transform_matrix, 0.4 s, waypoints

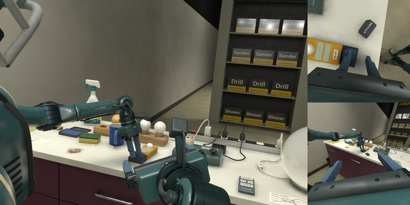R 385 -57 1161, 22 97 -11, 94 -18 28, 110. L 569 470 947, 21 -26 -94, -77 -64 0, 42. Camera 147 -499 1368, 44 88 -19, 90 -44 7
right matrix: -0.252 0.942 0.223 0.385 0.167 -0.185 0.968 -0.057 0.953 0.282 -0.111 1.161; gripper: 0.110
left matrix: 0.603 -0.769 0.213 0.569 -0.724 -0.639 -0.258 0.470 0.335 0.002 -0.942 0.947; gripper: 0.042

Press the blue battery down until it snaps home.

right matrix: -0.253 0.941 0.223 0.385 0.167 -0.185 0.968 -0.058 0.953 0.282 -0.111 1.162
left matrix: 0.603 -0.769 0.210 0.568 -0.724 -0.639 -0.261 0.470 0.335 0.005 -0.942 0.955
